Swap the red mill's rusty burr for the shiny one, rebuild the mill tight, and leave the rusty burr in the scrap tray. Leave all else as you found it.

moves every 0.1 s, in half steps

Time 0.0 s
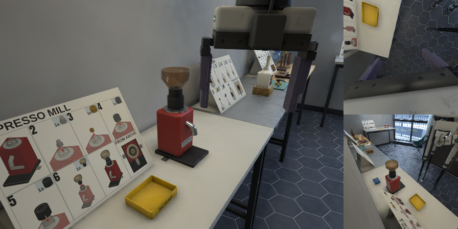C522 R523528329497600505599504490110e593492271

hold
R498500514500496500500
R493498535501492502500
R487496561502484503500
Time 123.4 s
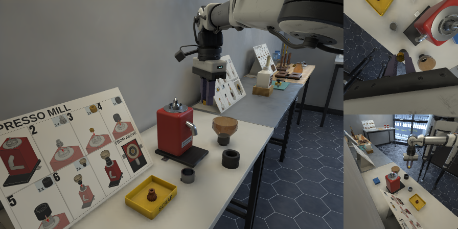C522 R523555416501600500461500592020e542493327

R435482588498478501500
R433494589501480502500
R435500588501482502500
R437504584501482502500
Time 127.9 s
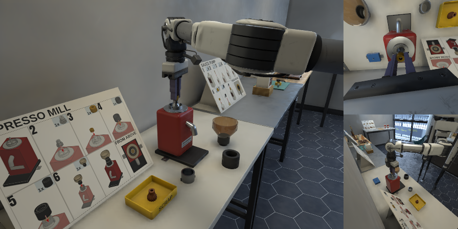C522 R501562444500600501445501416020e536510360

R503500500497564500500
hold
hold
R503500500499502498500
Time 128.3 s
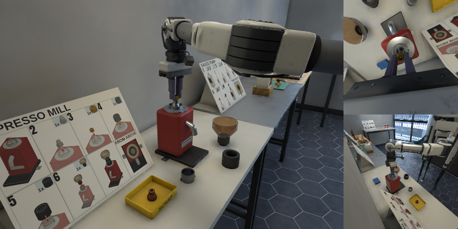C522 R502562444500600500425500434020e536510360

hold
hold
R503500500500500500513
hold
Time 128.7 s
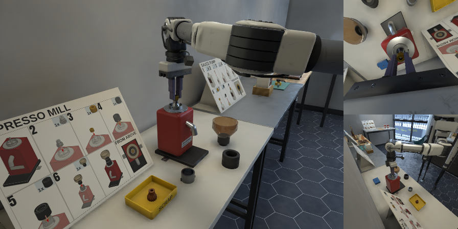C522 R502562444500600501424500435020e536510360

hold
hold
R500500500500492500500
R500500500500456500500
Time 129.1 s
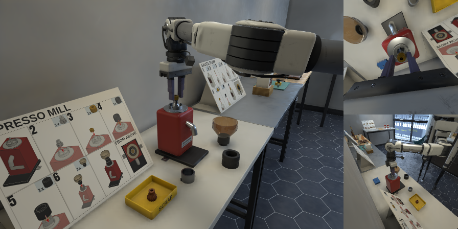C522 R502562445500600500425500433033e536510360

R500500500500418500500
R500500500500398500500
R499500498500392500500
R499500498500392500500
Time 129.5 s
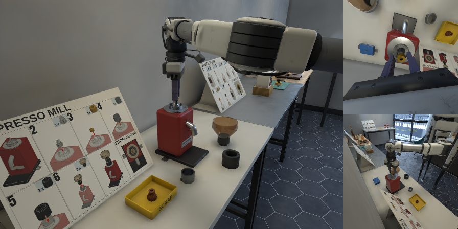C522 R502562444500600500493500400033e536509360

R500500500500392500500e500502500
R500500500501392502500
R500500500501392502500
R500500500500392500500
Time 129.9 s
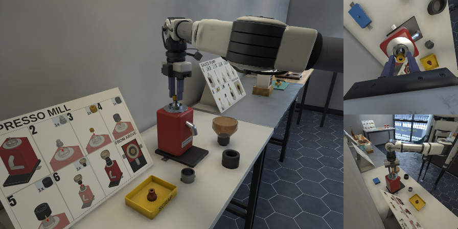C522 R502562444500600500558500419033e536509360

R500500500500392500500
R500500500501392502500
R500500500501392502500
R500500500500392500500
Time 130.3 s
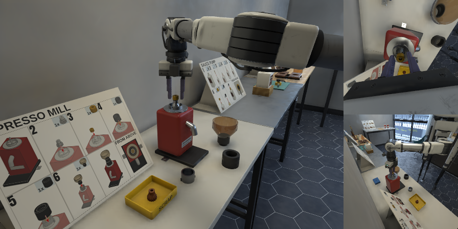C522 R502562444500600500600500493033e536507360

R500500500500392500500
R500500500501394502500
R500500500501394502500
R500500500500392500500
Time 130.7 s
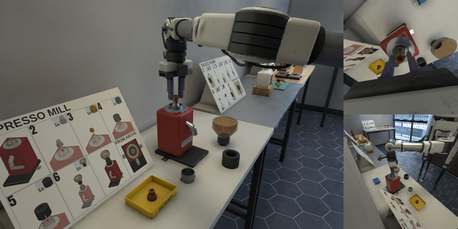C522 R502562444500600500582500558033e536506360

R500500500500392500500
R500500500501392502500
R500500500501392502500
R500500500500392500500
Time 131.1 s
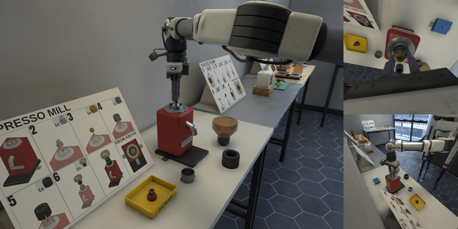C522 R502562444500600500507500600033e537503360

R500500500500392500500
R500500500500392500500
R500500500500392500500
R500500500500394500500
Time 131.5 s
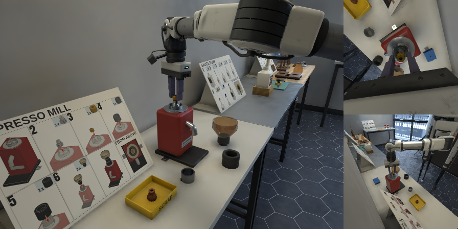C522 R502562444500600500434500575033e537501361

R500500500501394502500
R500500500500392503500
R500500500500398500500
R501500502500436500500
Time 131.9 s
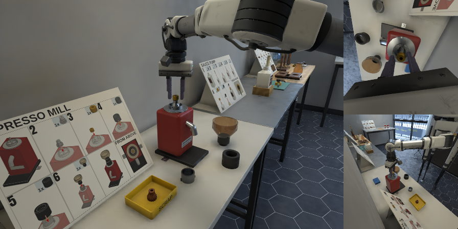C522 R502562445500600500401500512033e538498361

R500500500500476500500
hold
hold
R499500498500500500467
hold
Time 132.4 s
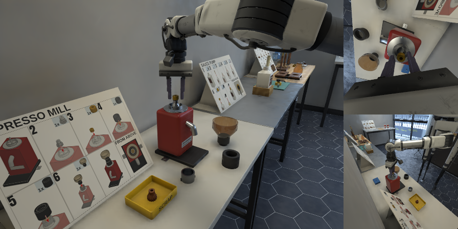C522 R502562444500600500400500507033e538498361

R500500500
hold
hold
hold
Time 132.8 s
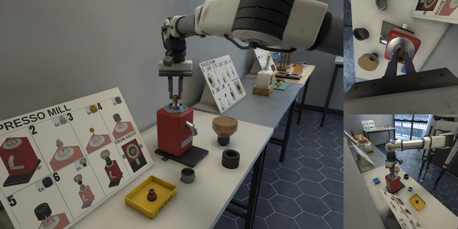C522 R502562444500600500400500507020e538498361

R503500500500508500500
R503500500499544498500
R503500500499584498500
R503500500499604498500
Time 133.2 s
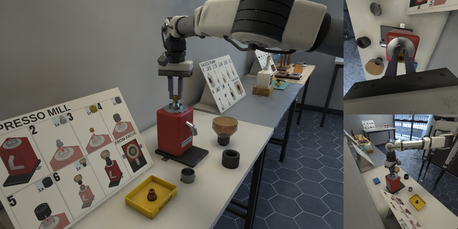C522 R502562444500600500407500537020e538499361

R503500500499608498500
R503500500499610498500
R503500500499610498500
R503500500499610498500
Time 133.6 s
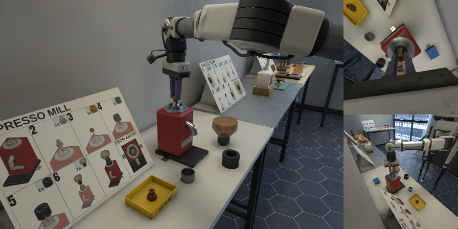C522 R502562444499600500451500587020e537501361

R503500500499610498500
R503500500499610498500
R503500500499608498500
R503500500499608498500
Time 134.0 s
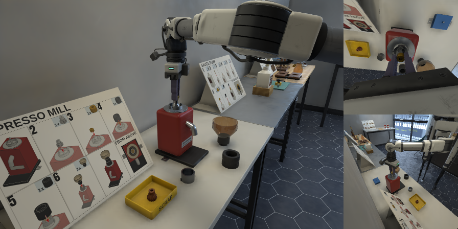C522 R502563444499600501536500593020e537504360

R503500500499610498500
R503500500499610498500
R503500500497610500500
R503500500497610500500
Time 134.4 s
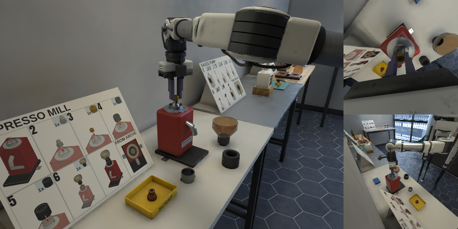C522 R502563444500600501587500549020e536506360

R503500500499608498500
R503500500499608498500
R503500500499610498500
R503500500499610498500
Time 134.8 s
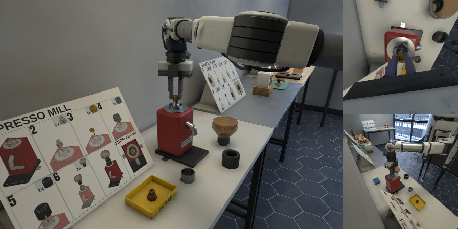C522 R502563444500600501593500464020e536507360

R503500500499610498500
R503500500499610498500
R501500502499608498500
R501500502497608500500
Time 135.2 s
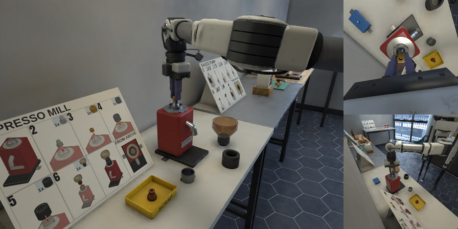C522 R502563444500600501549501413020e536509360

R501500502497610500500
R501500502499610498500
R501500502499610498500
R501500502499610498500
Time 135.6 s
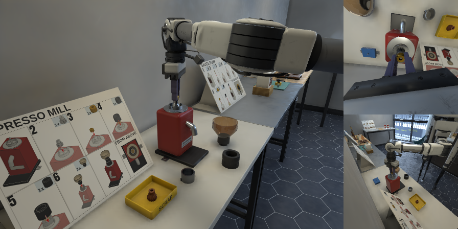C522 R502563444500600500463500407020e536510360

R501500502499602498500
R501498502500564500500
R501498502500526500500
hold
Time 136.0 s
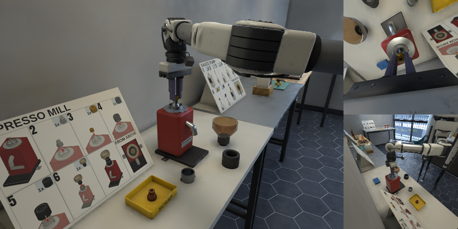C522 R502563444500600500424500435020e535510360

hold
R501498502500500500513
hold
hold
hold
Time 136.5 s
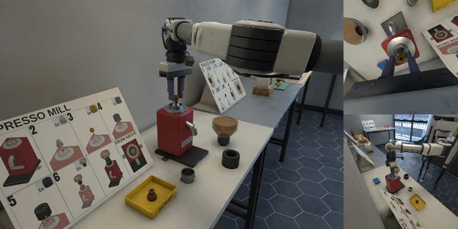C522 R502563445500600500424500435033e536510360

R500500500
hold
R500500500500494500500
R500500500500456500500e500506500
R500500500500416500500
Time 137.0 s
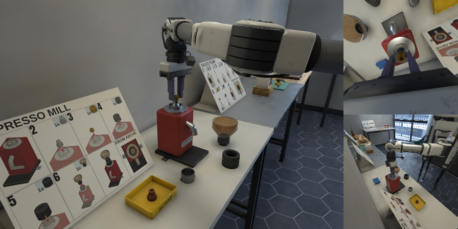C522 R502563445500600500433500426033e536511360

R500500500500396500500
R500498500500394500500
R500500500501392502500
R500502500501392502500
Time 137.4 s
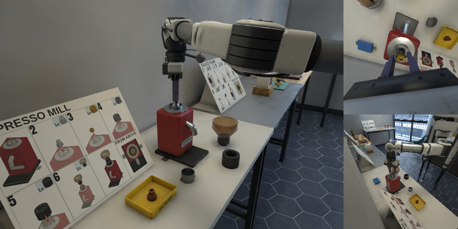C522 R502562445500600500503500400033e536510360

R500502500500392500500
R500500500500392500500
R500498500500392500500
R500498500501394502500
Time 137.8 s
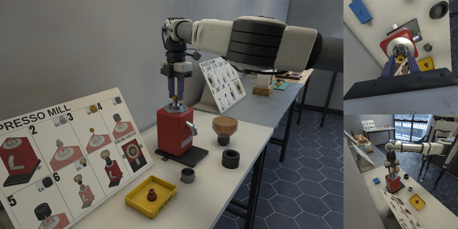C522 R502563445500600500566500425033e536509361

R500500500501392502500
R500502500500392500500
R500500500500392500500
R500500500501392502500
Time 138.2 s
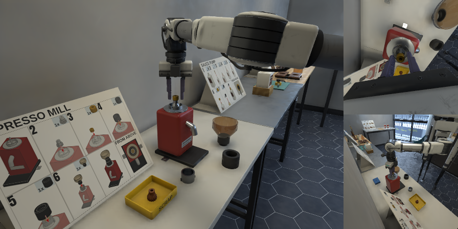C522 R502563445500600500600500503033e536507361

R500500500501392502500
R499500498500392500500
R500500500500394500500
R500500500501394502500
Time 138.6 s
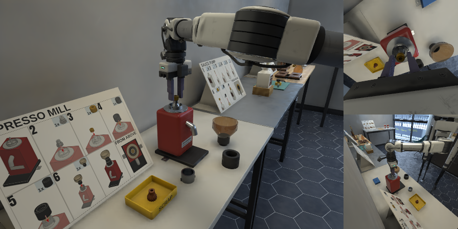C522 R502563444500600500569500573033e536505361

R500500500501392502500
R500500500500392500500e502496499
R500500500500392500500
R500500500500392500500
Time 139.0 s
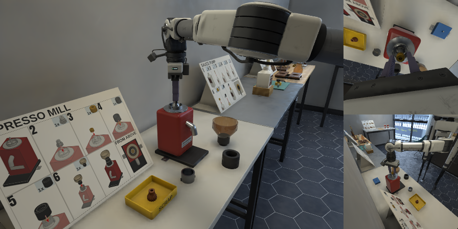C522 R502563444500600500507500600033e537504361

R500498500501392502500
R500500500500392500500
R500500500500392500500
R500500500500392500500
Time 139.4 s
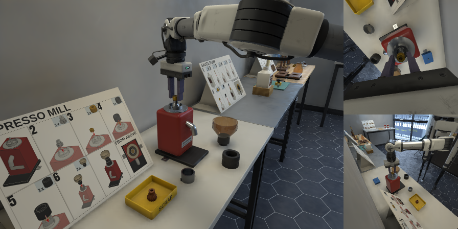C522 R502563444500600500427500568033e537501361

R502500499500394500500
R500500500500400500500
R500500500498436501500
R500500500498476501500
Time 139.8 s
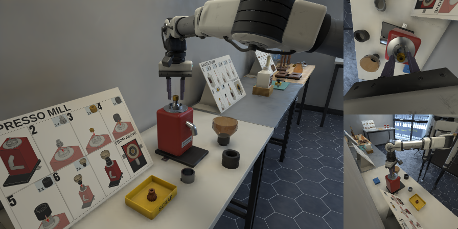C522 R502563444500600500400500509033e538498361

R500500500500496500500
hold
R500500500500500500467
hold
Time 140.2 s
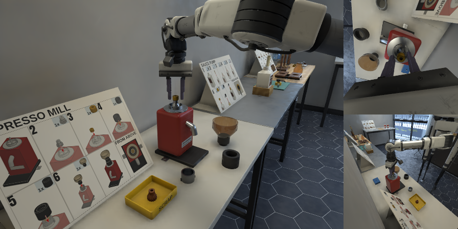C522 R502563444500600500400500507033e538498361

hold
hold
hold
hold
